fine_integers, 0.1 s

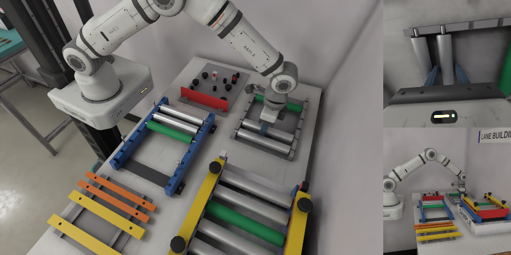R 688 157 891, -1 0 -100, -4 100 0, 41. Base. Camera 726 -386 1501, -34 53 -78, 86 51 -3
68849,15717,89074,645,-31345,56,4097,0,0,0

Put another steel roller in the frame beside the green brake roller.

68878,15727,89027,645,-31343,57,97,-13,-1,1
